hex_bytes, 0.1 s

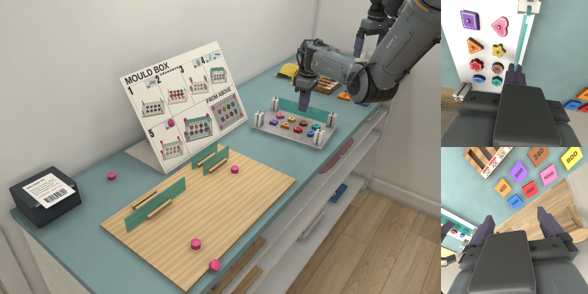R 565 457 1311, 0 100 0, 93 0 37, 94. L 302 597 1128, 0 100 0, 54 0 84, 3. Base. Camera 655, 0 57 82, 100 -1 0

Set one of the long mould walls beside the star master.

800800800800800800000801800823800800800FFF800800800
